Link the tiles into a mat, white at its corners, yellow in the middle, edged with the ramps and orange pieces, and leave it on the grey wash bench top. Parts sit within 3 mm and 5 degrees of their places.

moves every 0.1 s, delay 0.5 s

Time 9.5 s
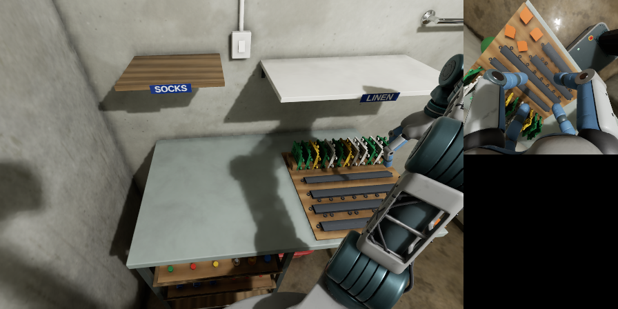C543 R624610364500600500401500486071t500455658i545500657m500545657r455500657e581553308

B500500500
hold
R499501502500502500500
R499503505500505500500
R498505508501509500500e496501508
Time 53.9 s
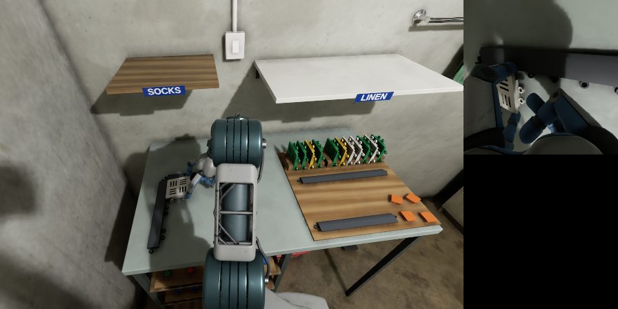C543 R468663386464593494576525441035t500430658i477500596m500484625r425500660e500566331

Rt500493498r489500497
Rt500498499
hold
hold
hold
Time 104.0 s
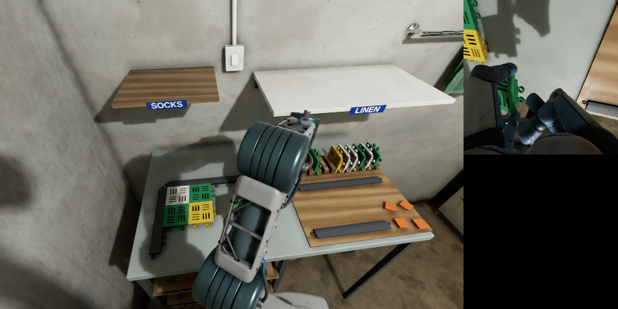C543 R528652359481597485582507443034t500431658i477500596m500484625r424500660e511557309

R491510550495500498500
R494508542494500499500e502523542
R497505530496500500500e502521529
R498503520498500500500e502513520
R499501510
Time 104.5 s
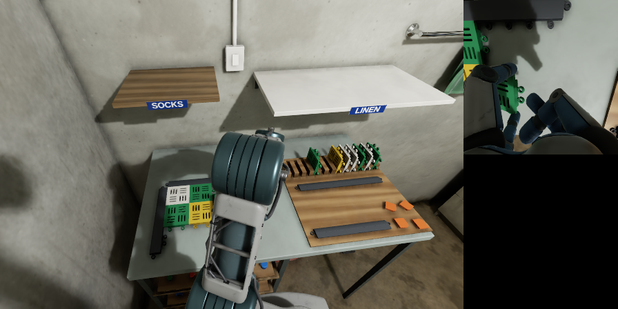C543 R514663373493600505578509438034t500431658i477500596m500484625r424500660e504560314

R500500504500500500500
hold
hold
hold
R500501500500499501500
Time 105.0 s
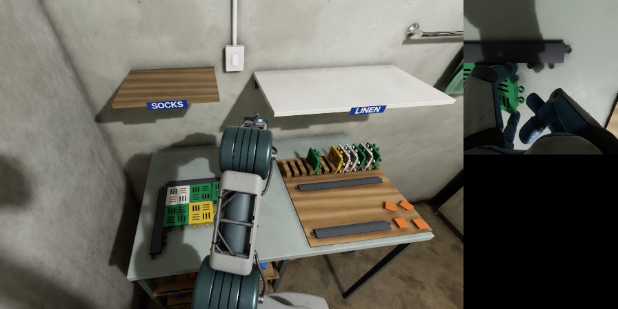C543 R511667390495600497578502437034t500431658i476500596m500484625r424500660e505568329

R500503501500497502500
R501505502500496504500
R501505502500496505500
R501505501500496504500
R500505501500497503500
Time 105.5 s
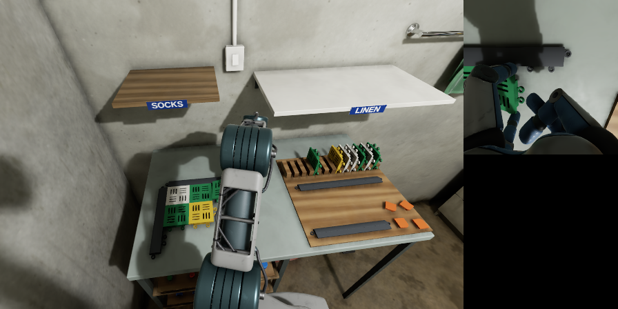C543 R511667390494600497578503438034t500431658i477500596m500484625r424500660e505569329

R500506501500498502500
R500506502
R499504502
R498502503
R498502502
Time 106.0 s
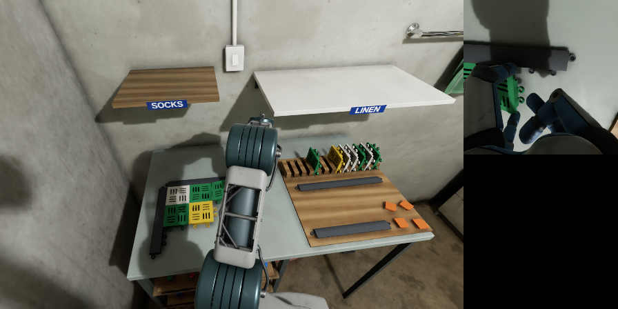C543 R511669391488599497582508443034t500431658i476500596m500484625r424500660e508570331

R499502501
R500501500
hold
hold
Rt500490501r498500501
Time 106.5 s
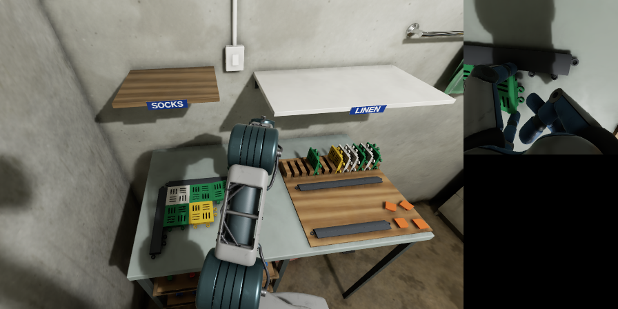C543 R511671392488599496582508444034t500431658i476500596m500484625r424500660e508571333

Rr499500501
R500500500t500489500r500500501
Rt500488499r498500501
Rt500489499r493500499
Rt500494499r490500497
hold
Rt500501500
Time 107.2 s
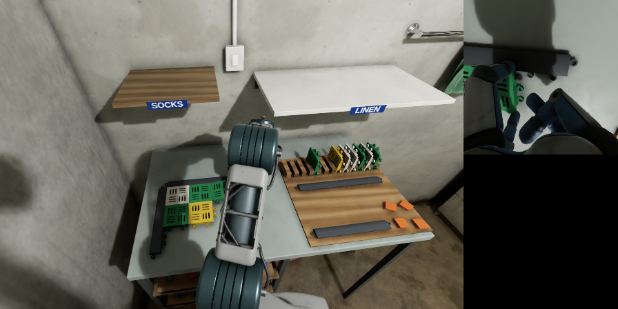C543 R511672392488599497582508444042t500423659i476500596m500484625r423500661e508571333

Rt500501500
hold
hold
R501496498501502498500
R501492496502504496500
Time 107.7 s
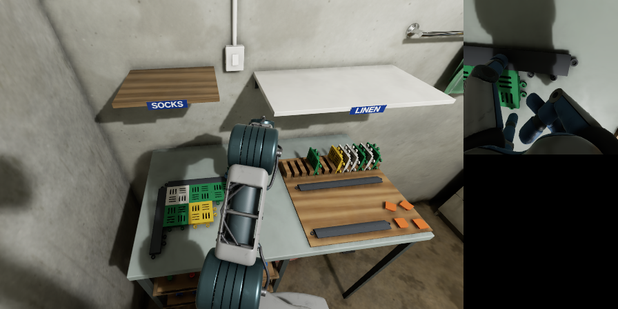C543 R511672392488599497582508444052t500412658i476500596m500484625r414500659e508571333

R501488493502505495500
R502488490503505496500
R504490481504504497500
R505491471504502499500
R505491460505500500500
R507491453506500500500
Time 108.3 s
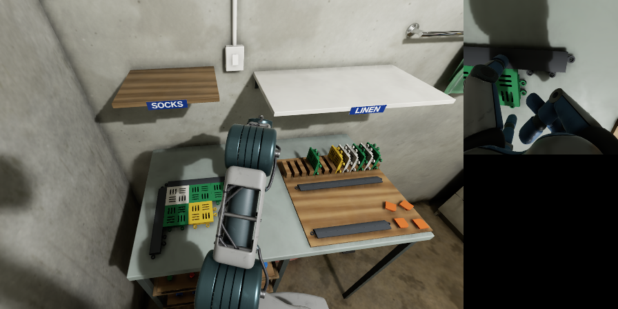C543 R511669391492600499580506440051t500413658i476500596m500484625r413500658e506569329

R512490455506500498500
R517489463505500495500
R523489478503500491500
R528488490502501488500
R534487502501501485500
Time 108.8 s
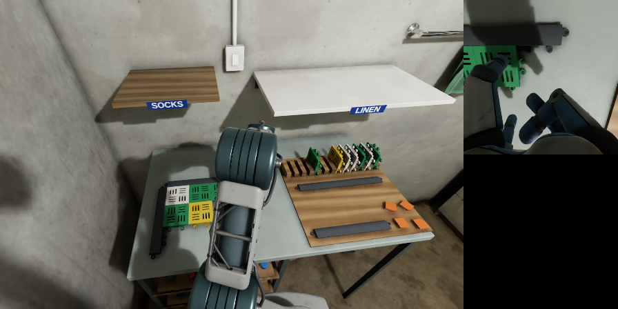C543 R514664375494599509578510438052t500413658i476500596m500484625r413500658e503559311

R539486511500501482500
R542485516500502480500e497507511
R543485517500502479500
R543485517500502479500
R543486518500502479500
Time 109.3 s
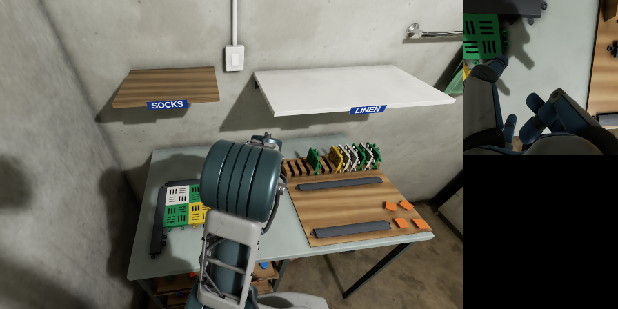C543 R527658365510598516578502438052t500413658i476500596m500484625r413500658e501554298

R543486518501502478500
R544485517501501478500
R544485518501501479500
R544486518501502479500
R544486518501502479500
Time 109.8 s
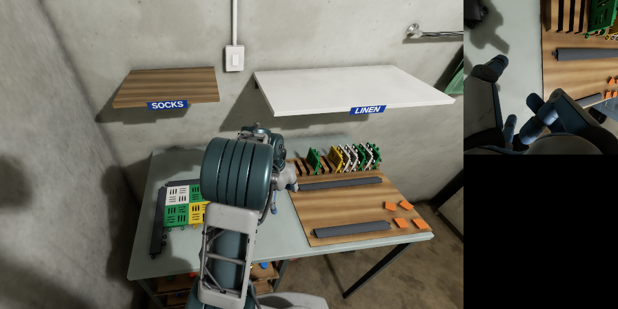C543 R550650372544589514572475436052t500413658i477500596m500483625r413500658e500558306

R544486518501502479500
R544487518500502479500
R544487518500501478500e511525531
R544487520501501479500e514529532
R543488524501501480500
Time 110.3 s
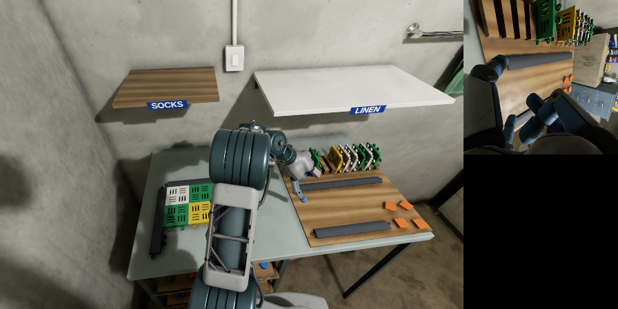C543 R574642381573567514557452434052t500413658i477500596m500483625r413500658e502564319

R539491533501501482500
R533494542501501485500
R523497549501500489500
R515500553500500493500
R508502549
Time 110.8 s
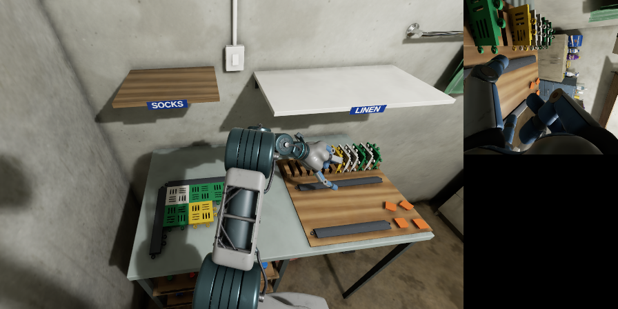C543 R599633392593534511532434432052t500413658i476500596m500483625r413500658e509576336

R504503541
R502502529501499499500
R501501519
R501501510
hold
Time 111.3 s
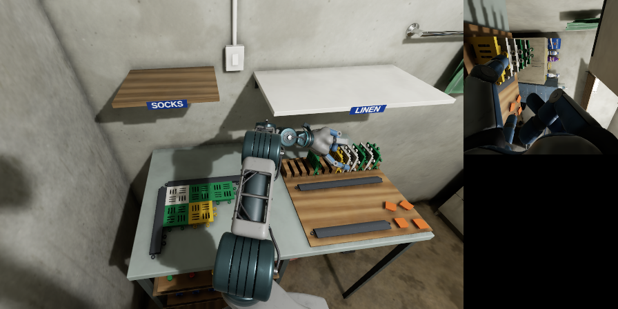C543 R608632414597521509522430432052t500413658i476500596m500483625r413500658e518594357

hold
hold
R502505500
R504510501
R506516501500499500500
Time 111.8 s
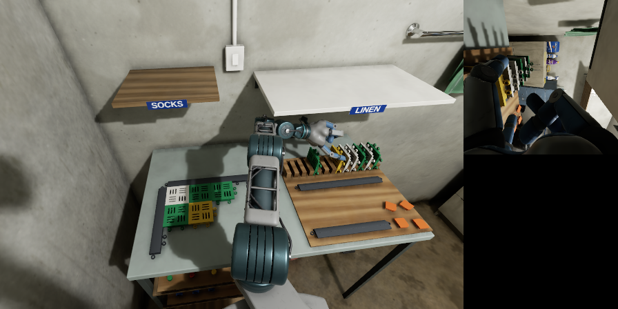C543 R609632423597521510522431431052t500413658i476500596m500483625r413500658e520600364

R506517501
R505515501
R504511501
R502506501
R500502500
hold
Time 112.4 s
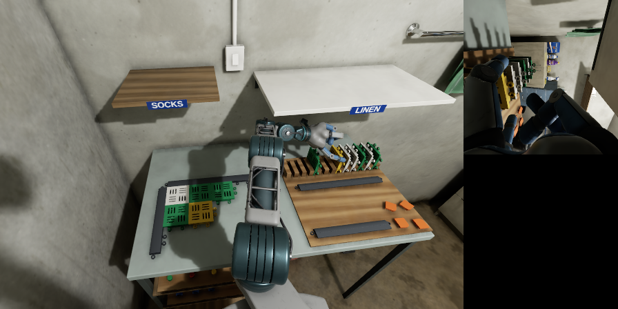C543 R611637424597520511522431431052t500413658i476500596m500483625r413500658e522603364

hold
hold
Rt500509500r508500501
Rr515500503
Rt500509500r515500504
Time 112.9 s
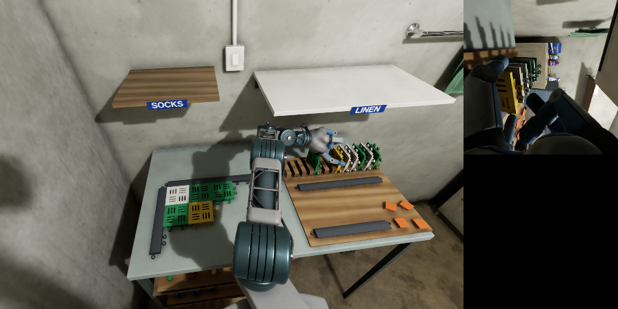C543 R612641424597521511523431431052t500413658i476500596m500483625r413500658e523605365

Rt500508499r514500502
Rr510500501
Rt500507499r509500500
Rt500509500r512500501
Rt500511500r515500501
Rt500512501
Rt500513502
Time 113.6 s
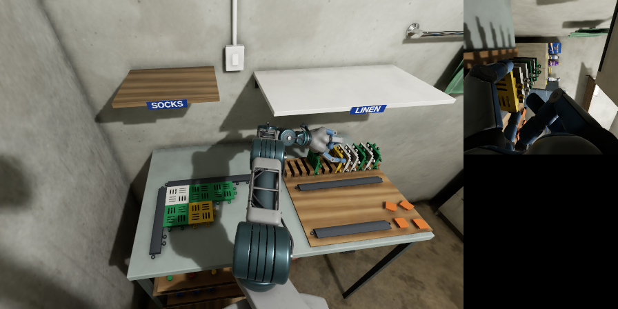C543 R612641424597521511523431431040t500424657i476500596m500483625r427500661e523605365

Rt500514503
hold
hold
R500492500
R501484500
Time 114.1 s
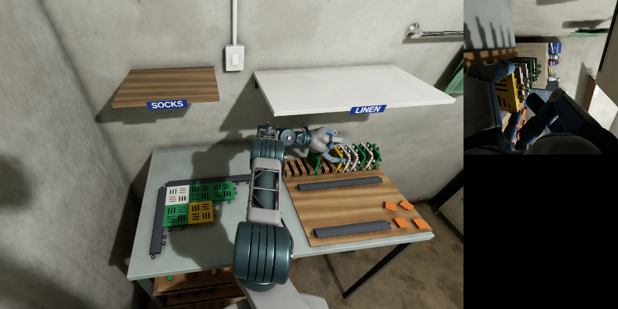C543 R612641424597521511522431431038t500427656i476500596m500483625r428500661e523605365

R501479498
R501479495
R502485486
R503492476500501501500
R505497464
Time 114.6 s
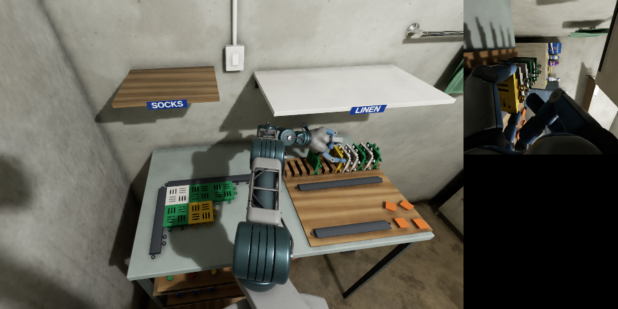C543 R612639424597520511523431431035t500429658i476500596m500483625r426500660e523603364

R506498455
R507498449e495475465
R506498448
R499499454499500502500
R492501462499500505500
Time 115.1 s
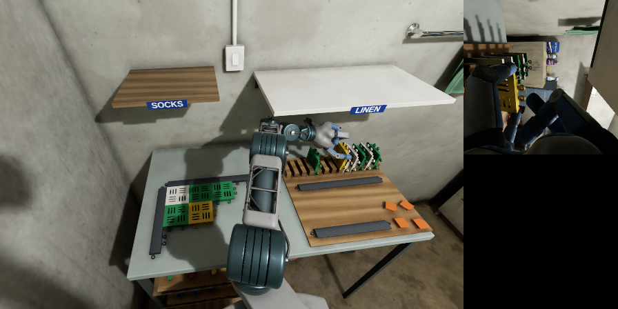C543 R613632417597521511523431431035t500429658i476500596m500483625r426500660e521593357

R480503473499501510500
R471505480498501513500
R460506486497501516500
R454508487497501519500
R451509488497501520500
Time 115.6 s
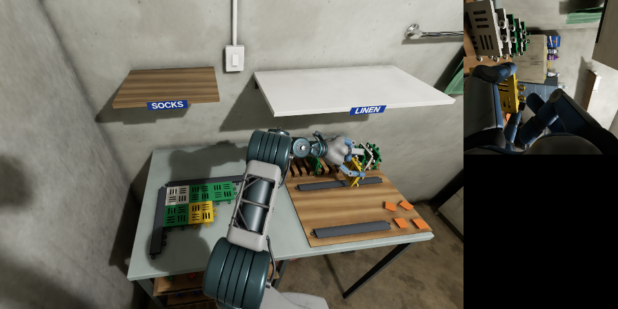C543 R614632391596524512525431432035t500429658i476500596m500483625r425500660e518580340

R451510488497500521500
R450510489497500521500
R450511488497501521500
R450512489497501521500
R451512489497500521500
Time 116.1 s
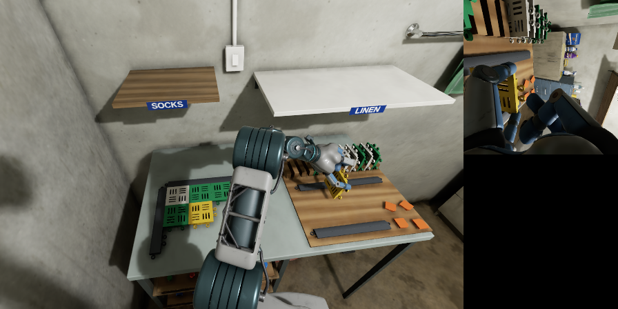C543 R596636383587548510541438434035t500429658i476500596m500483625r425500660e508569328

R451513488497500521500
R451513488497501521500e494496482
R450514488497501522500e497496485
R450514488497500522500e499495486
R451515489497500521500
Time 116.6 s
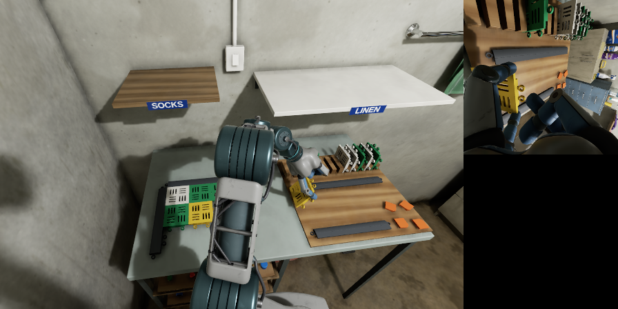C543 R570642376565576507561453436035t500429658i476500596m500483625r425500660e502561316

R451516489497500521500
R451518491497500520500
R452521494497500519500
R459522500498500515500
R467521504499500510500
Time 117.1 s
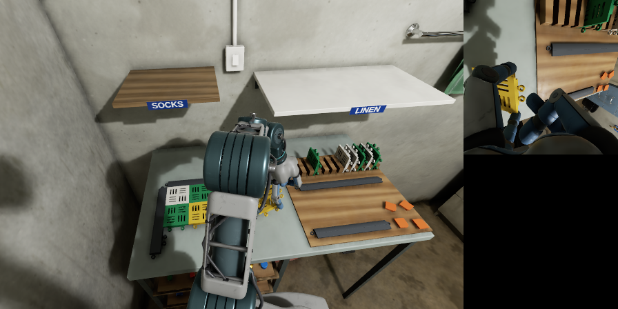C543 R543650369534594502574475438035t500429658i476500596m500483625r425500660e500558307

R478518507500500506500
R487513507
R495507504
R498502502500500501500
hold
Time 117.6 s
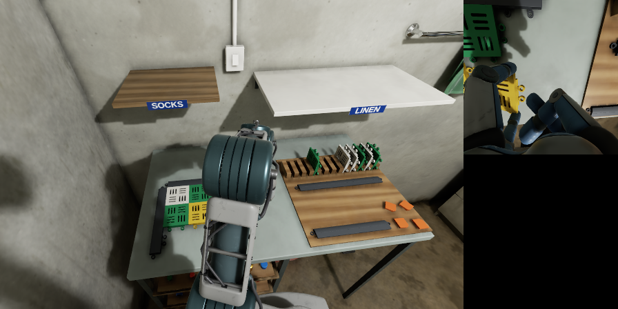C543 R519660366506600498579494439035t500429658i476500596m500483625r425500660e500558308

hold
hold
R500502500500499502500
R500505501500499504500
R501508501500498506500
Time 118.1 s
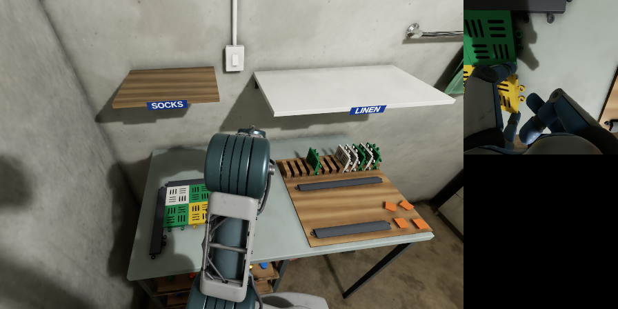C543 R514665368502600498579497438035t500429658i476500596m500483625r425500660e500560310

R501509501499498507500
R501509502499498507500
R501508502500498507500
R501508501
R500507500500499502500
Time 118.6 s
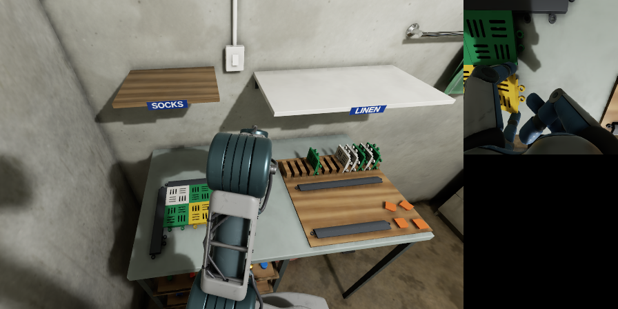C543 R514666368498600498580500439035t500429658i476500596m500483625r425500660e502561312

R498504502
R498501503500500499500
R498499502
R498499501501500498500
R499499501501500497500
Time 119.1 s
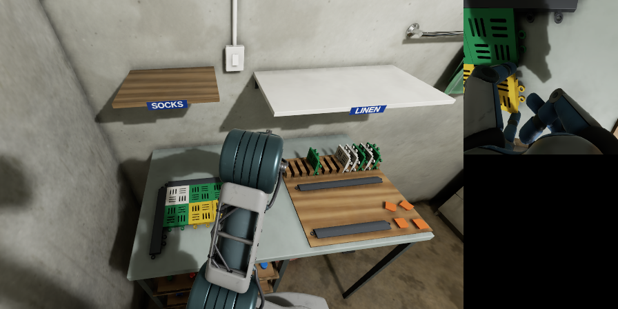C543 R514671369489599497581508442035t500429658i476500596m500483625r425500660e506562316

R499499500500500497500
hold
hold
hold
Rt500492501r498500501
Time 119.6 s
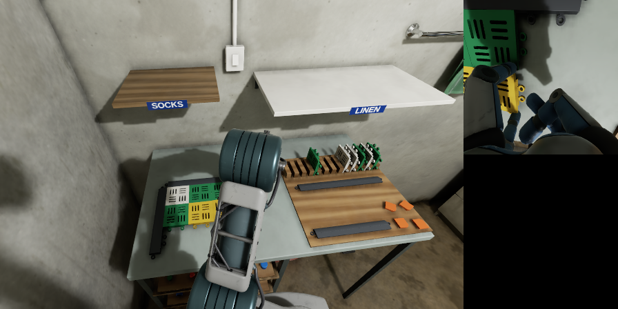C543 R513671370491600498581506442035t500430658i476500596m500483625r425500660e505563316

Rt500493501r499500501
Rt500493501
Rt500492500r499500501
Rt500492500r498500501
Rt500496499r496500500
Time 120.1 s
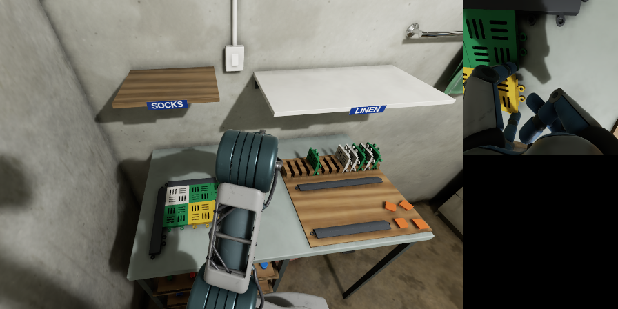C543 R513671370493600497581504442036t500428659i476500596m500483625r425500660e504562316

Rt500499499r491500498
Rt500499499r492500497
Rt500497499
Rr497500497
Rt500498499
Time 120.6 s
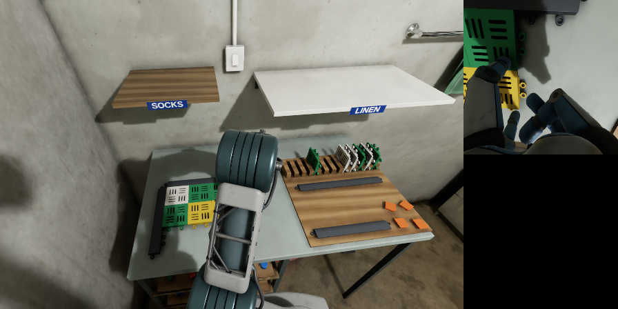C543 R513671370493600497582504442049t500416659i476500596m500483625r421500662e504562316

Rr499500499
hold
R500496499500501499500
R501489498500501497500
R504480497501502494500
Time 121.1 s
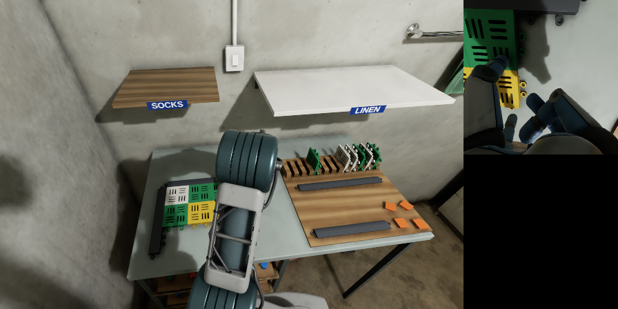C543 R513671370493600497581504442051t500413658i476500596m500483625r414500658e504562316

R509474497501503492500
R517474497501503489500
R527479500501502487500e492497489
R538483502502501486500e496502494
R547486504502500484500e499502500
R552486505502500482500
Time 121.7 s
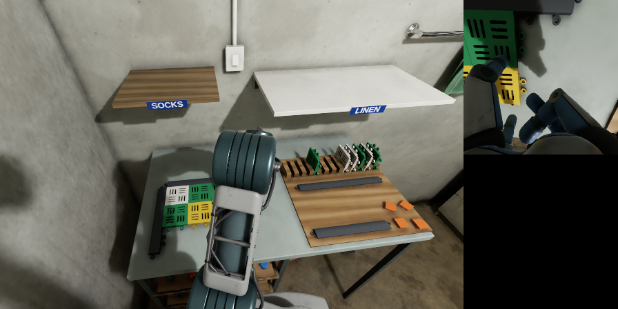C543 R514665369498600498580500440051t500413658i476500596m500483625r413500658e501559311

R554487506502500481500
R555487505502500481500
R555487504502500481500
R555487505502500481500
R555487505502500481500
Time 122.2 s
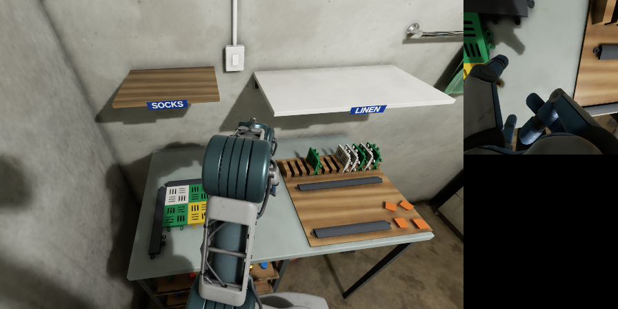C543 R533655370522598502577484438051t500413658i476500596m500483625r413500658e500559309

R555487505502500481500
R555487505503500481500
R555487506503500481500
R555487505502500482500
R555488505502499482500e516514515
